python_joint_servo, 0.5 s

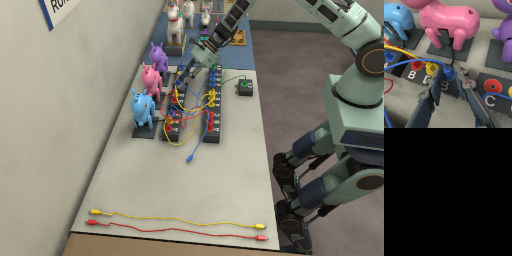R joints 17 56 -18 93 89 54 -134, 646 -145 66, 57 43 -70, 60 -80 0, 26. Torso joints 381. Base. Camera 419 800 749, 13 -70 -70, -98 -19 1
arm.servo_j([0.297, 0.975, -0.319, 1.631, 1.559, 0.937, -2.345])
arm.gripper.move(0.026)
torso.move(0.381)
base.move(0.000, 0.000, 0.000)

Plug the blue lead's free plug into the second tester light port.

arm.servo_j([0.294, 0.857, -0.368, 1.708, 1.472, 0.953, -2.289])
